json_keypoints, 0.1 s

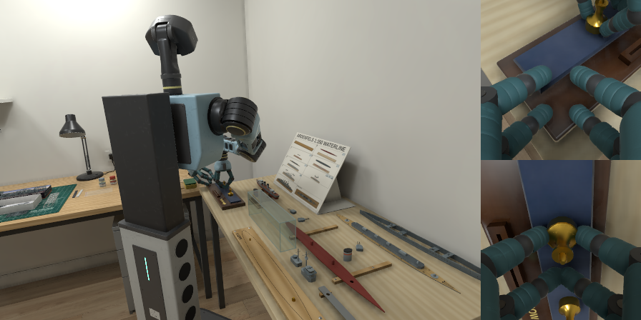R 432 81 43, -8 -8 -99, 70 -72 0, 17, tips 19 -16 130, 19 18 131, -19 5 127, -19 -5 127. L 471 201 46, 12 -81 -57, -99 -15 0, 13, tips 19 15 131, 19 -15 131, -19 -15 131, -19 15 131. Base. Camera -670 -658 537, 83 48 -27, 49 -87 -6
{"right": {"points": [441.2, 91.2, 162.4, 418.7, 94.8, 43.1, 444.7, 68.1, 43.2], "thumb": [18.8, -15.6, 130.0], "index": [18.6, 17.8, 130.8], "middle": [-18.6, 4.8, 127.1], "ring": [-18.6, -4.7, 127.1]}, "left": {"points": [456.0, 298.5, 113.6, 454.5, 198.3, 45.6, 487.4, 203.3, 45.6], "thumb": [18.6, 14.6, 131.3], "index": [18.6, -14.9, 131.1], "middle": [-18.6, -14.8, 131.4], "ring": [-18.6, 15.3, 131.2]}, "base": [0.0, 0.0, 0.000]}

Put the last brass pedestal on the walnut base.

{"right": {"points": [442.8, 93.4, 160.6, 426.7, 102.6, 41.5, 429.5, 80.1, 41.6], "thumb": [18.8, 6.3, 120.0], "index": [18.6, -18.1, 110.8], "middle": [-18.6, -19.2, 111.1], "ring": [-18.6, 19.3, 111.1]}, "left": {"points": [456.0, 298.4, 109.8, 454.0, 198.4, 41.3, 487.1, 203.5, 41.2], "thumb": [18.6, 14.7, 131.7], "index": [18.6, -14.6, 131.3], "middle": [-18.6, -13.3, 131.9], "ring": [-18.6, 13.8, 130.6]}}
